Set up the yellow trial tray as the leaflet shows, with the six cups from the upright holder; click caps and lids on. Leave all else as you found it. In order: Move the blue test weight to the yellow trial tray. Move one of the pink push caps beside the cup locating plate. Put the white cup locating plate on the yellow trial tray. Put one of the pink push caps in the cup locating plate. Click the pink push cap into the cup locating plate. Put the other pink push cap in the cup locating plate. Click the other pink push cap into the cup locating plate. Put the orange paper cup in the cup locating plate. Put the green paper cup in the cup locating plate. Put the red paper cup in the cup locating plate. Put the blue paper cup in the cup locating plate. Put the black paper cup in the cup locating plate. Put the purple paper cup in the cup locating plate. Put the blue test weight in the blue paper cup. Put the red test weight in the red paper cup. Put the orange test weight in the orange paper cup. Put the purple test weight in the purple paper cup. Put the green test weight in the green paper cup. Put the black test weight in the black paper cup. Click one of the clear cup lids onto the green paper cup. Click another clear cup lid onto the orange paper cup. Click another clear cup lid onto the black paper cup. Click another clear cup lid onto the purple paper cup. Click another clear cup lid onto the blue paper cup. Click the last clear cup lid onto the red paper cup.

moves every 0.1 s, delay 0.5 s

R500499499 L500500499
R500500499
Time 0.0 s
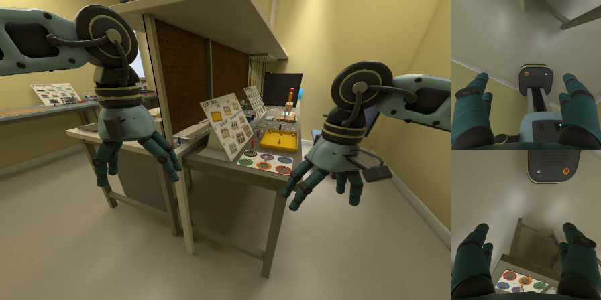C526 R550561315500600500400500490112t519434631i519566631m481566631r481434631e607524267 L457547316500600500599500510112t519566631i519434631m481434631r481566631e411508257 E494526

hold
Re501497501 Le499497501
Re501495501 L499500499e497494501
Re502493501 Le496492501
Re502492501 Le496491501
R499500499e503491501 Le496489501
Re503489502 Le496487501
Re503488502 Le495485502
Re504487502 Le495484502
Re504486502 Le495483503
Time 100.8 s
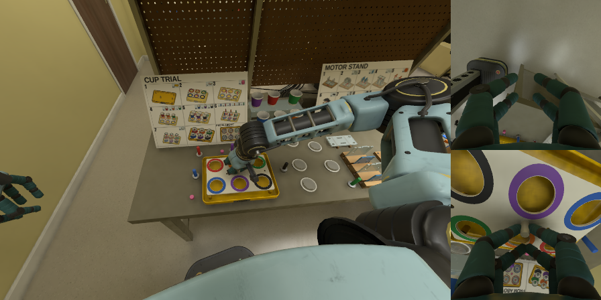C552 R510627328487597522408497460007t518487629i519511629m481505628r481495627e590549313 L372602284500600500453500588024t519520631i519480631m481480631r481520631e374552208 E482552

hold
hold
hold
hold
hold
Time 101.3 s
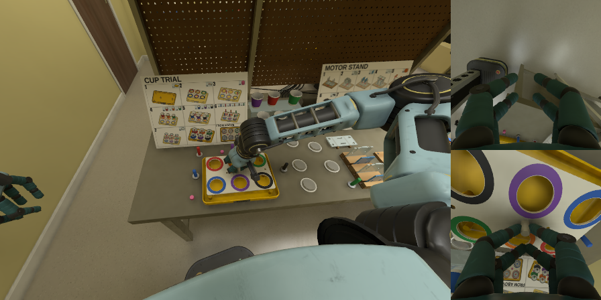C552 R510624327486596523408496460007t518488629i519511630m481505628r481495627e590547312 L372602284500600500453500588024t519520631i519480631m481480631r481520631e374552207 E482552

hold
R501504498502501500500
R501508498503501500500
R501510498503501500500
R501509498
R501508499
R501507499
R501509499e502512500
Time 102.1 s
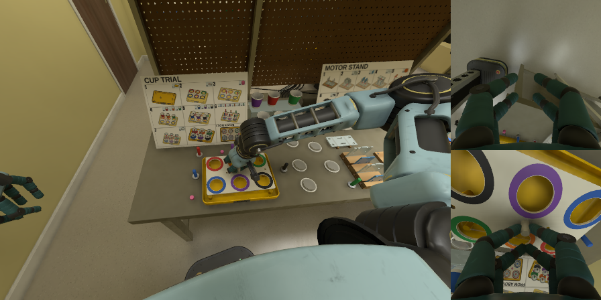C552 R510624327486596524408497460007t518488629i519511630m481505628r481495627e590547312 L372602284500600500453500588024t519520631i519480631m481480631r481520631e374552207 E482552

R501510499
hold
R501510500
hold
hold
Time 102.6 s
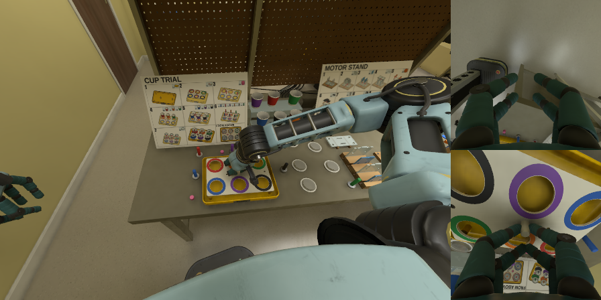C552 R510628327487596526408498461007t518488629i519511629m481505628r481495627e590550313 L372602284500600500453500588024t519520631i519480631m481480631r481520631e374553208 E482552

hold
R502503499
R502496499
R501491499
R501484499
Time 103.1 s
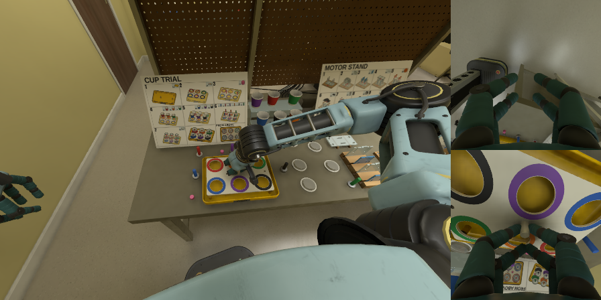C552 R510627328487596526408498461007t518487629i519510629m481505628r481495627e590551313 L372602284500600500453500588024t519520631i519480631m481480631r481520631e374552208 E482552

R501487498
hold
hold
hold
hold
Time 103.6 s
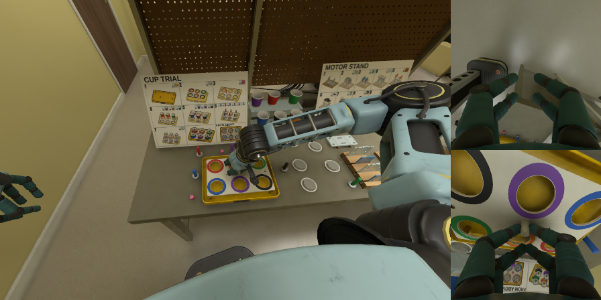C552 R510626327487596526408498461007t518487629i519511629m481505628r481495627e590551312 L372602284500600500453500588024t519520631i519480631m481480631r481520631e374552207 E482552

hold
hold
hold
hold
R501504498502500500500
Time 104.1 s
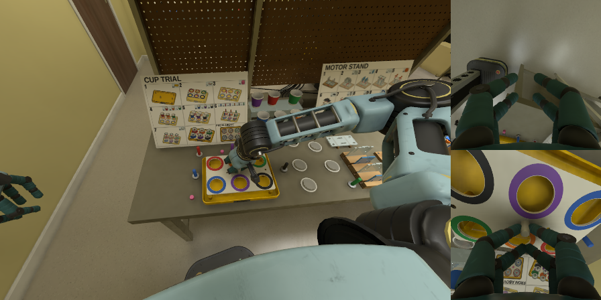C552 R510624327487596526408498461007t518488629i519511629m481505628r481495627e591550312 L372602284500600500453500588024t519520631i519480631m481480631r481520631e374552207 E482552

R500507497503500499500
R500506496
R500503497
R501503499
R502505500
R502507500
R501507499
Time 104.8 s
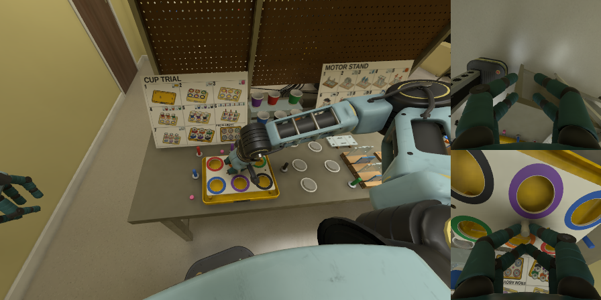C552 R510625327487595528408499461007t518488629i519511629m481505628r481495627e591550312 L372602284500600500453500588024t519520631i519480631m481480631r481520631e374552207 E482552

R501507499
R501507499
hold
hold
hold
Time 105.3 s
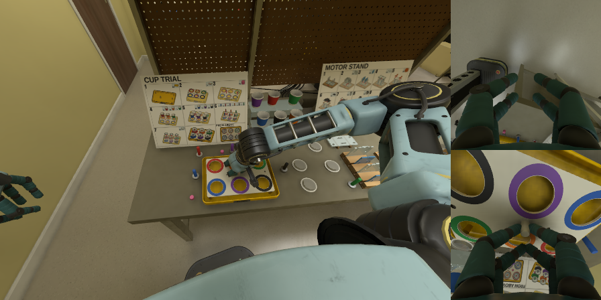C552 R510627326488595529408500461007t518488629i519511629m481505628r481495627e590551312 L372602284500600500453500588024t519520631i519480631m481480631r481520631e374552207 E482552

Rt500514494i500478489m500484491r500516491
Rt500505498i500492497m500494497r500506497
Rt500499500i500501500m500501500r500499500
Rt500497500i500503500m500503500r500497500
Rt500495500i500505500m500505500r500495500
Rt500493501i500507501m500510502r500490502
Rt500495501m500510502r500490502
Rm500509502r500491502
Ri500503501r500494502
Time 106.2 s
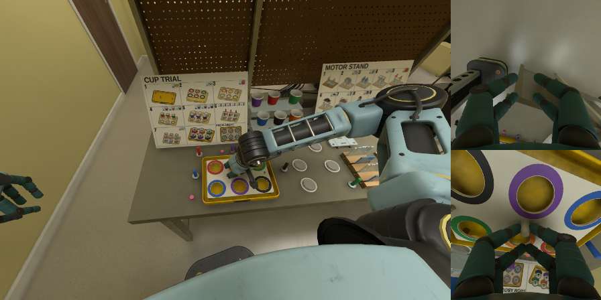C552 R510630326488595529408500461009t518486630i519512630m481506628r481494628e590553313 L372602284500600500453500588024t519520631i519480631m481480631r481520631e374552207 E482552

Ri500502500m500504501
R500498499
R500493499
R500486499500499500500r500499500
R499477499500498500500e502488498
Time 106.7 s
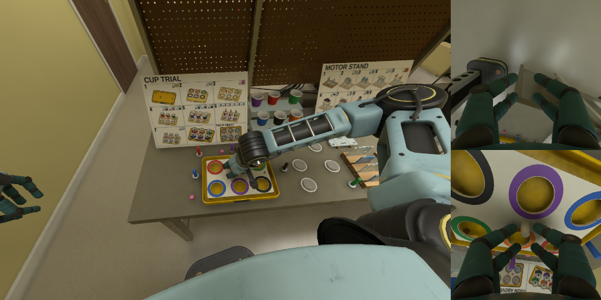C552 R510630326488595529408500461024t518479630i519519631m481517630r481483630e590553313 L372602284500600500453500588024t519520631i519480631m481480631r481520631e374552207 E482552

R494472496499496500500e498485501 Le500500501
R480479489498491499500
R464490482496485498500
R451503476495477496500
R445508473494471496500e443499521
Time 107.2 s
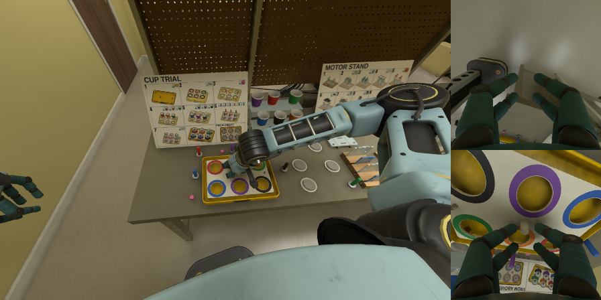C552 R510628326488595529408500461025t518479630i519521631m481520631r481480631e590552313 L372602284500600500453500588024t519520631i519480631m481480631r481520631e374552207 E482552

R443510472494468495500
R443511471494467495500
R443512471494468494500
R445511472495471495500
R454509476497478496500
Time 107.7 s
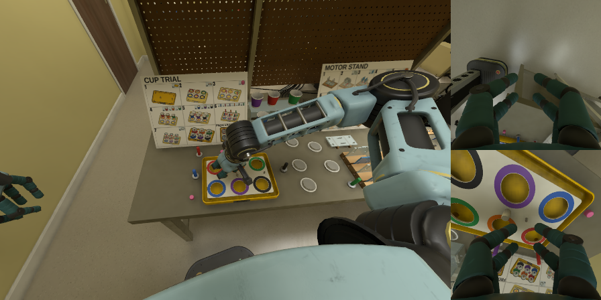C552 R499621321486596522416500446026t518479630i519521631m481521631r481479631e580548317 L372602284500600500453500588024t519520631i519480631m481480631r481520631e374553207 E482552

R465507481499486498500
R481504489500493500500
R492501495500497501500
hold
hold
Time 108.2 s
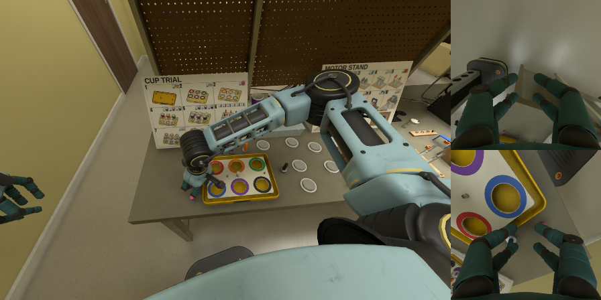C552 R474627308489599507451500413026t518479630i519521631m481521631r481479631e552551322 L372603284500600500453500588024t519520631i519480631m481480631r481520631e374553207 E482552

hold
R501500500500500500500
hold
hold
hold
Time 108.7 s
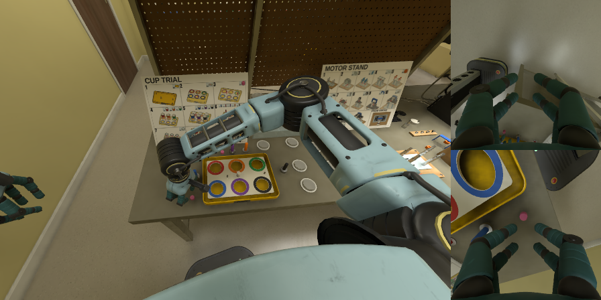C552 R465629304490599504463500407026t518479630i519521631m481521631r481479631e541553321 L372603284500600500453500588024t519520631i519480631m481480631r481520631e374553207 E482552

R503510501
R504520502
R503526502
R502525501
R502517500
hold
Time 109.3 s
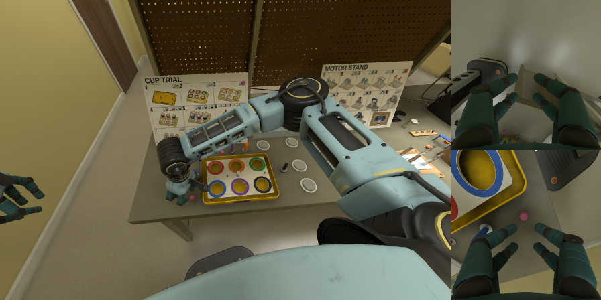C552 R464629304490599504463500407026t518479630i519521631m481521631r481479631e541553321 L372603284500600500453500588024t519520631i519480631m481480631r481520631e374553207 E482552

hold
Rt501500501
hold
Rt501504501i500496501m500496501r500505500
Rt500505500
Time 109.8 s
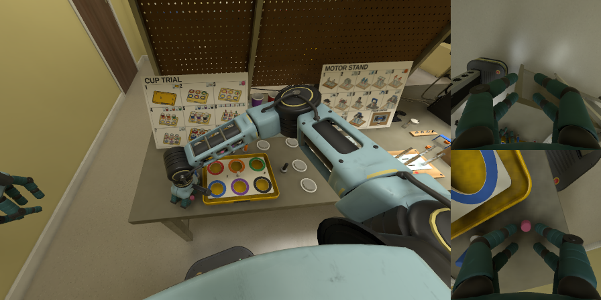C552 R465639305490599504463500407026t518479630i519521631m481521631r481479631e541558321 L372603284500600500453500588024t519520631i519480631m481480631r481520631e374553207 E482552

R501500499500500500500t500506500i500496500m500496500r500505500
Rt500505500i500494500m500495500r500505500
Rt500504499i500492498m500493498r500506498
Rt500508497i500486495m500486495r500512495
Rt500511495i500483493m500484493r500516493
R501496500i500485494r500512495
R501491500t500510496m500493497e501492501
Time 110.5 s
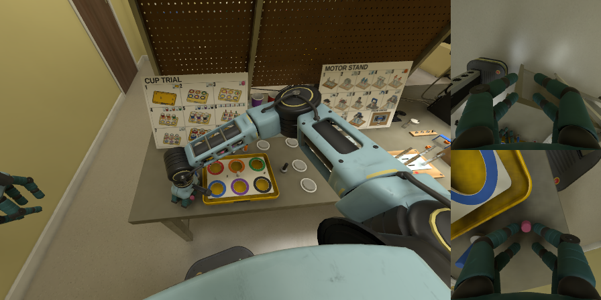C552 R465639305490599504463500407018t519484631i519518631m481517631r481483631e541558321 L372603284500600500453500588024t519520631i519480631m481480631r481520631e374553207 E482552

R504483501t500507497i500488495m500495498r500504498
R509476503t500504499i500492497m500500501r500500501
R522473511i500493498m500501501r500499501
R535476519t500505499i500492497m500499500r500501500
R546483526t500506498i500491497m500497499r500503499
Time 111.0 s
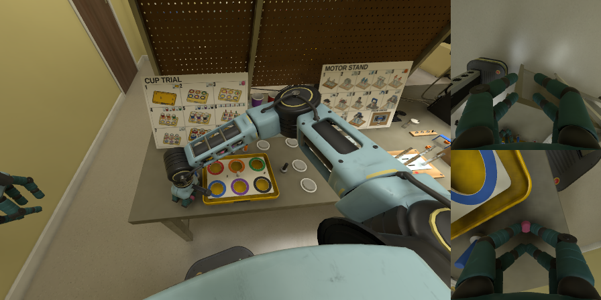C552 R465638305490599504463500407010t519487630i519513631m481506628r481494628e541558321 L372603284500600500453500588024t519520631i519480631m481480631r481520631e374553207 E482552

R551489529
R553493529
R552495528t500505498m500498499r500501499
R544496523t500504499i500492498m500500499e540495491
R533498517i500493498r500499500
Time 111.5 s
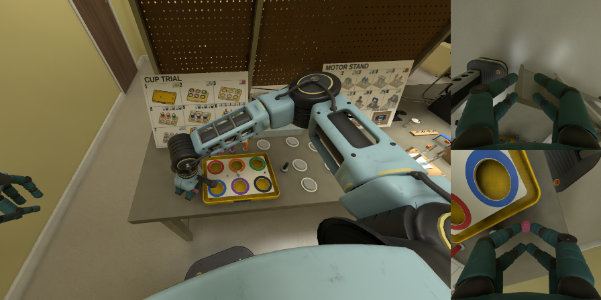C552 R472628308490599504463500407011t519486631i519514631m481507629r481493629e549551322 L372602284500600500453500588024t519520631i519480631m481480631r481520631e375552207 E482552

R519499510m500501500
R509500504t500503499i500495498m500502501r500498501
hold
hold
hold
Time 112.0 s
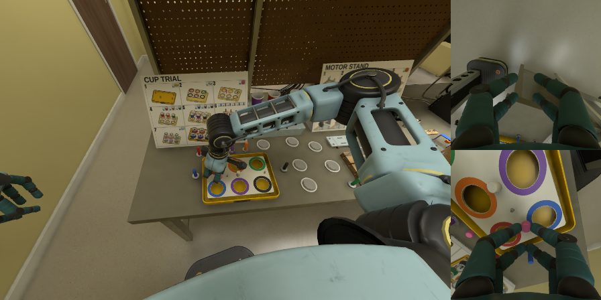C552 R493625320489599504463500407011t519487631i519514631m481507629r481493628e572549320 L372602284500600500453500588024t519520631i519480631m481480631r481520631e374552207 E482552

hold
hold
hold
hold
hold
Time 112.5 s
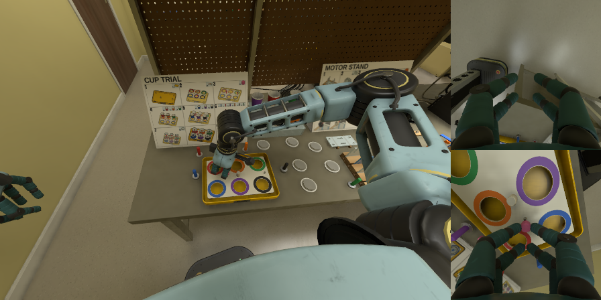C552 R497625323490599504463500407012t519486631i519514631m481509629r481491629e576548319 L372602284500600500453500588024t519520631i519480631m481480631r481520631e374552207 E482552

hold
R501503500
R501507500
R501509500
R501509500
R501508500
R501507500
R501507500
R501507499
hold
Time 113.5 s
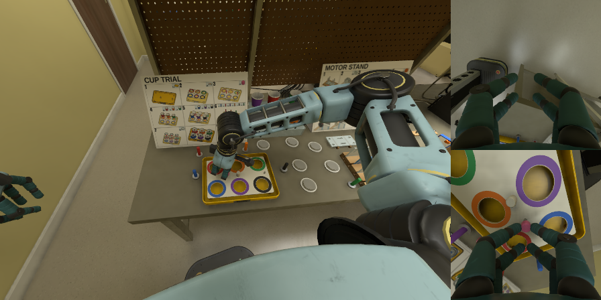C552 R497627323490599504463500407012t519486631i519514631m481509629r481491629e576549319 L372602284500600500453500588024t519520631i519480631m481480631r481520631e374552207 E482552

hold
hold
Rt500502499i500496499
Rt500501500i500499500
Rt500499500i500501500m500501500r500499500
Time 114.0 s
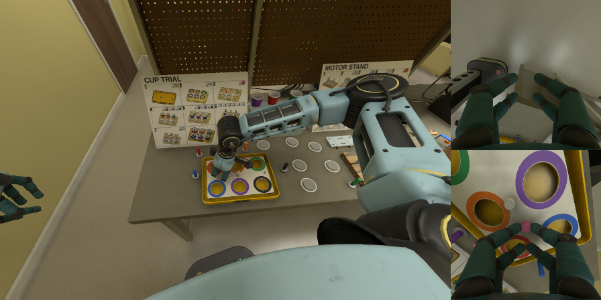C552 R497631323490599504463500407012t519486631i519514631m481509629r481491629e575551319 L372602284500600500453500588024t519520631i519480631m481480631r481520631e374552207 E482552

Rt500497500i500503500m500504500r500496500
Rt500495500i500505500m500506500r500494500
Rt500493500i500506500m500509501r500491501
Rt500496500m500508501r500492501
Rm500506501r500494501
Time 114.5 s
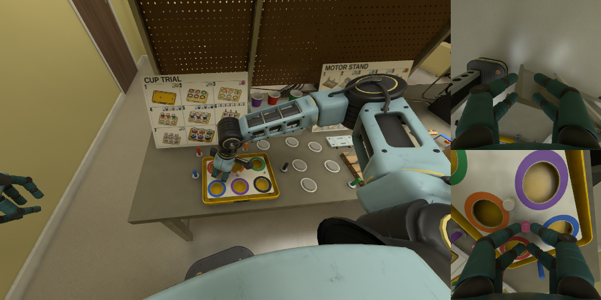C552 R497631323490599504463500407012t519486631i519514631m481509629r481491629e575551319 L372602284500600500453500588024t519520631i519480631m481480631r481520631e374552207 E482552

R501499500
R501497500m500502501r500498501
R501494500
R502490502
R503488504
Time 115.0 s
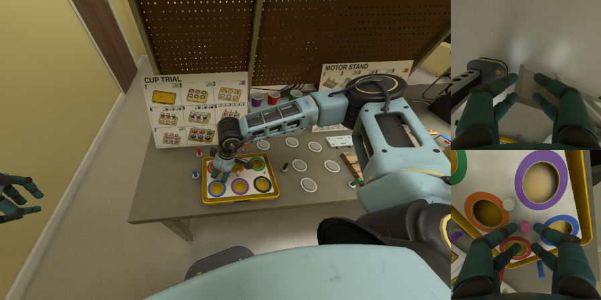C552 R497631323490599504463500407025t519479631i519520631m481518630r481482630e575551319 L372602284500600500453500588024t519520631i519480631m481480631r481520631e374552207 E482552

R505490508
R506494511
R506499511
R504502508
R502506504
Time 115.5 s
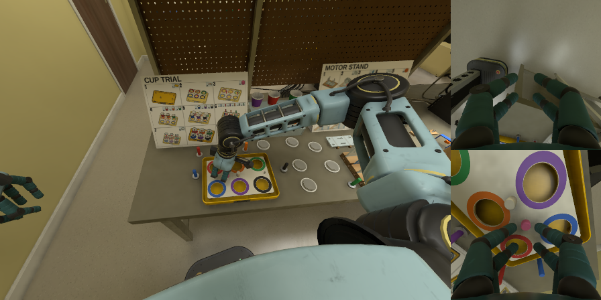C552 R498628324490599504463500407026t519479631i519521631m481521631r481479631e576550319 L372602284500600500453500588024t519520631i519480631m481480631r481520631e374552207 E482552

R501507501
R501509500
R501509500
R501508500
hold
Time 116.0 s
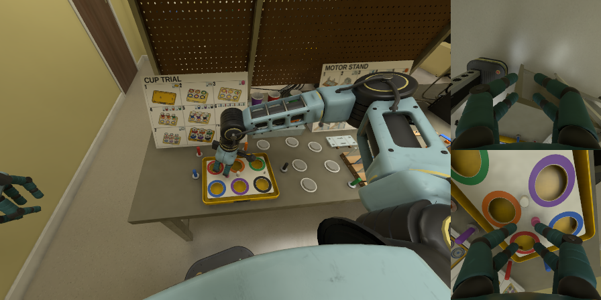C552 R499627328490599504463500407026t519479631i519521631m481521631r481479631e578550318 L372602284500600500453500588024t519520631i519480631m481480631r481520631e374552207 E482552

R502502501
R502498501
R501494499501500499500i500503503
R499492496500500498500
R497493491500500497500i500501501
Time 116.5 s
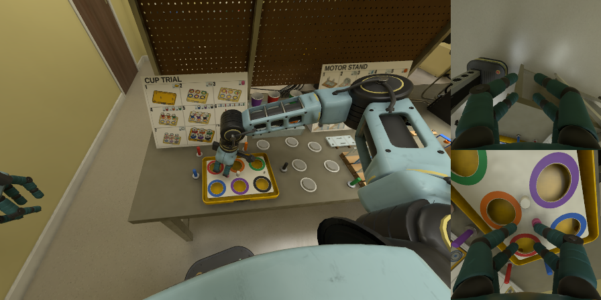C552 R499629329490599503463499407024t519479631i519519629m481521631r481479631e577551319 L372602284500600500453500588024t519520631i519480631m481480631r481520631e374553208 E482552

R496498487499500496500i500499499
R496504488499500496500
R497509491498500496500e485499504
R498511495498500496500e485501504
R499510498498500497500
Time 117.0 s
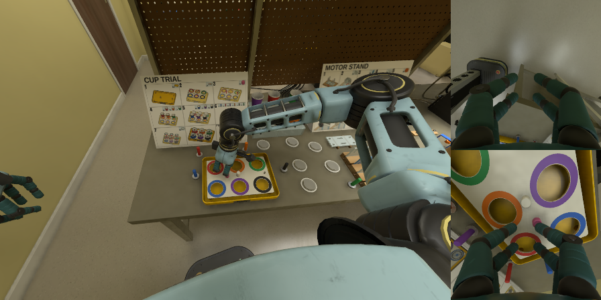C552 R499627328492600503463500407027t519479631i519522632m481521631r481479631e577550318 L372602284500600500453500588024t519520631i519480631m481480631r481520631e374552207 E482552

R500507498499500498500
R501505499
hold
hold
hold
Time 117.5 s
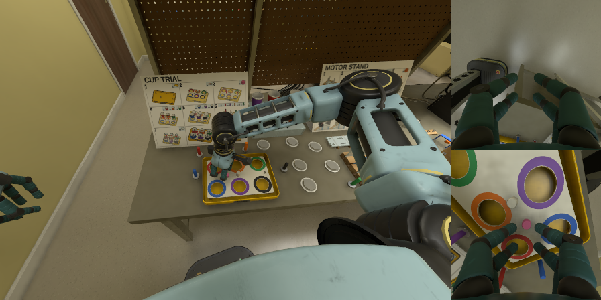C552 R497629324498600501462500407026t519479631i519521631m481521631r481479631e571550320 L372602284500600500453500588024t519520631i519480631m481480631r481520631e374552207 E482552

Rt500505500i500495500m500495500r500505500
hold
Rt500505500i500495500m500495500r500505500
Rt500505500i500495500m500495500r500505500
Rt500504498i500495498m500494498r500505498
Rt500508496i500488495m500488495r500512495
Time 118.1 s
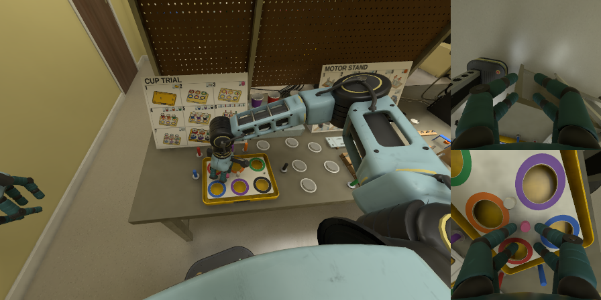C552 R497632323500600500462500407026t519479631i519521631m481521631r481479631e569551321 L372603284500600500453500588024t519520631i519480631m481480631r481520631e374553207 E482552

R501500499500500499500t500510496i500486494m500486494r500514494
R501502500499500496500t500512495i500483492m500485493r500515493
R500503500497500493500i500483492
R500502500496500491500t500513495i500482491m500489494r500511494
R500500500496500490500
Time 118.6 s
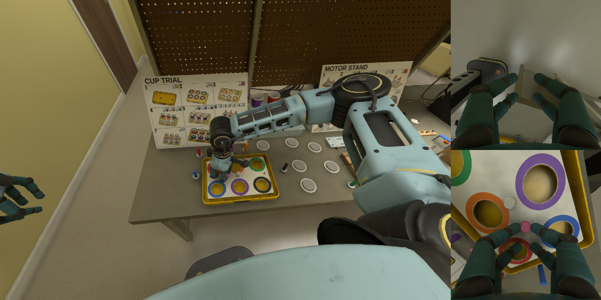C552 R497632323500600500462500407013t519485631i519514631m481513631r481486631e569551321 L372603284500600500453500588024t519520631i519480631m481480631r481520631e374553207 E482552

R500499500496500490500i500482492
R500499500496500490500
R500499500498500493500
R500500499499500496500t500509497i500485494m500492497r500508497
Rt500503499i500493498m500498500r500502500
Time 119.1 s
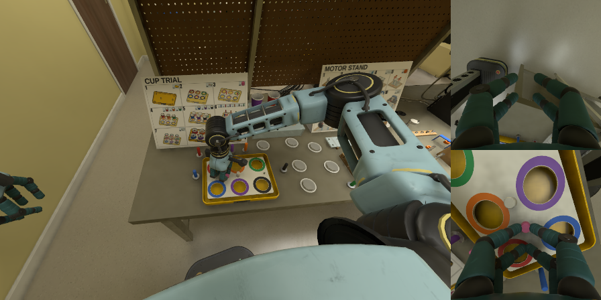C552 R497633324507600497463500407010t519487630i519513630m481505628r481494627e565552322 L372603284500600500453500588024t519520631i519480631m481480631r481520631e374553207 E482552

Rt500501500i500497499m500501501r500499501
hold
hold
R501500500t500501500i500498500
Rt500501500i500499500
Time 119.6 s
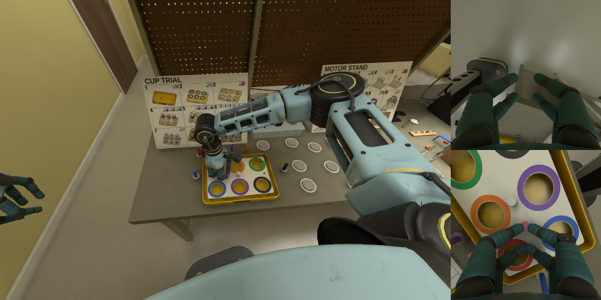C552 R497632324519598492463500407005t519489629i519510629m481506627r481494627e558552322 L372603284500600500453500588024t519520631i519480631m481480631r481520631e374553207 E482552

R501499500t500498500i500502500m500502500r500498500
R501498499t500496500i500504500m500504500r500496500
R501494499t500492500i500508500m500509501r500491501
R501487500t500492501i500508501m500510502r500491502
R501480505501502502500t500495501m500509502r500492502
R500476512501503503500m500506502r500494502
R499482527503507506500m500504501r500496501
R498490541504511509500
R497498549506515511500m500502500
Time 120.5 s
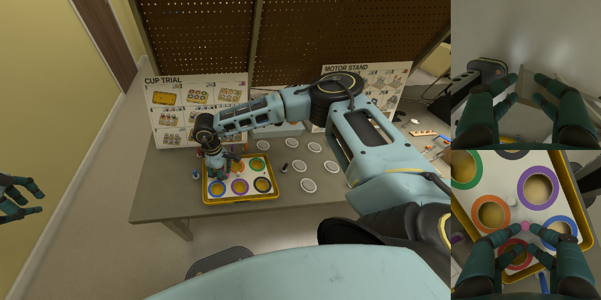C552 R497631323519598492463500407014t519484630i519515630m481510629r481489629e558551322 L372603284500600500453500588024t519520631i519480631m481480631r481520631e374553207 E482552

R497502551507516513500
R497505551509516513500
R497507550509515512500i500501500
R497511542508513509500
R498514530506509506500
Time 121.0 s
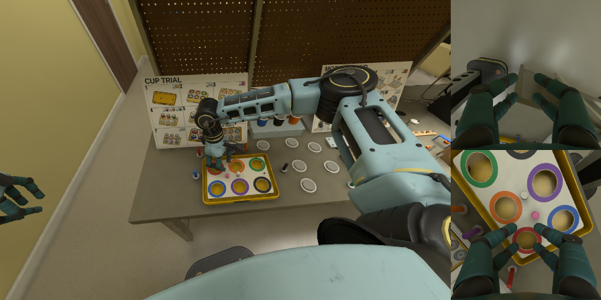C552 R496624332513599494456500410025t519479631i519520631m481520631r481480631e562549322 L372603284500600500453500588024t519520631i519480631m481480631r481520631e374553207 E482552

R499511517504505504500
hold
hold
hold
hold
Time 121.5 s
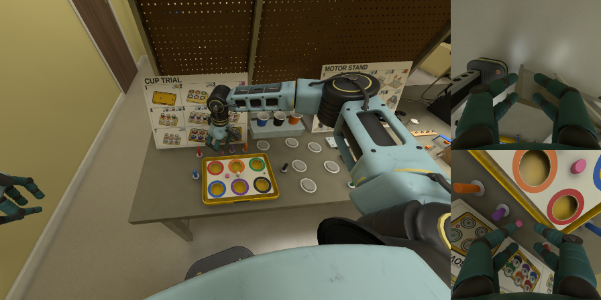C552 R494626354495600503436499423025t519479631i519521631m481521631r481479631e564552322 L372603284500600500453500588024t519520631i519480631m481480631r481520631e374553207 E482552

hold
hold
R501510499
R501520498
R501527498e492511501
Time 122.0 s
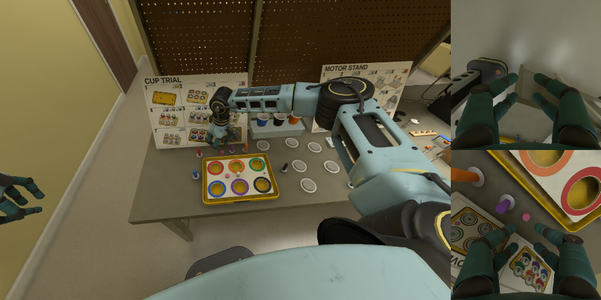C552 R493629359492599507433500426026t519479631i519521631m481521631r481479631e564554322 L372603284500600500453500588024t519520631i519480631m481480631r481520631e374553207 E482552

R501526499e491509501
R501517499e495505500
Re498504500
hold
hold
R501500500500500500500
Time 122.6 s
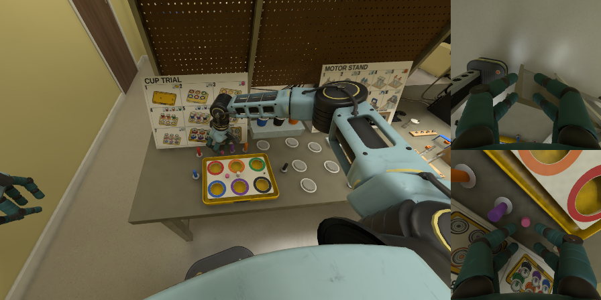C552 R493636358492599507433500426026t519479631i519521631m481521631r481479631e563556322 L372603284500600500453500588024t519520631i519480631m481480631r481520631e374552207 E482552

hold
hold
Rt500505500i500496500m500495500r500505500
hold
Rt500505500r500505500
Rt500505500i500496500m500495500r500504500
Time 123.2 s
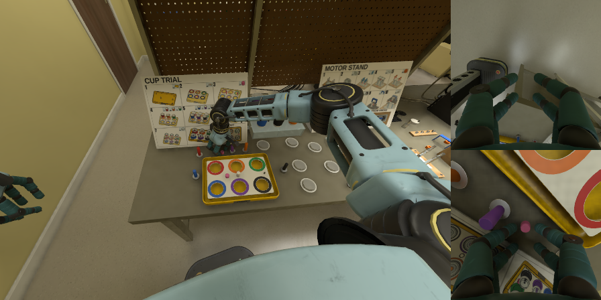C552 R493639358492599507433500426025t519479631i519521631m481521631r481480631e562557322 L372603284500600500453500588024t519520631i519480631m481480631r481520631e374553207 E482552

Ri500496500r500503500
Rt500501500i500498500m500499500r500501500
Rt500503499i500495499m500495498r500506498
Rt500507497i500489496m500490496r500512495
Rt500511496i500485494m500485494r500516493
R501496499t500510496m500489495r500511495
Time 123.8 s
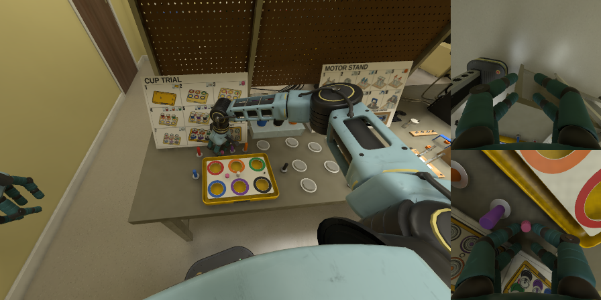C552 R493639358492599507433500426014t519485631i519516631m481515631r481485631e561557322 L372603284500600500453500588024t519520631i519480631m481480631r481520631e374553207 E482552

R502491499
R502481499500499500500t500508497i500487495m500494498r500506498
R503471498500498500500t500507498i500489496m500495499r500505499
R508460493500495500500t500506498m500496499r500504499
R516454487500493500500i500491497m500497499r500503499
R528458479500491500500t500504498i500493497m500499499r500501499
